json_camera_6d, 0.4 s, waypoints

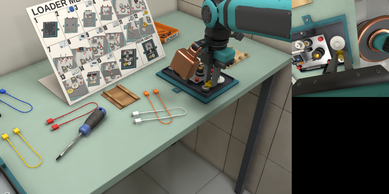R 201 -52 1005, 0 80 61, 67 45 -59, 19. Base. Camera 1460, 0 -80 -61
{"arm": {"position": [0.201, -0.052, 1.005], "rotation": [0.739, -0.411, 0.533, 0.673, 0.445, -0.590], "gripper": 0.019}, "base": [0.000, 0.000, 0.000]}

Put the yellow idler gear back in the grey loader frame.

{"arm": {"position": [0.203, -0.077, 1.001], "rotation": [0.739, -0.410, 0.534, 0.673, 0.446, -0.590], "gripper": 0.019}, "base": [0.000, 0.000, 0.000]}
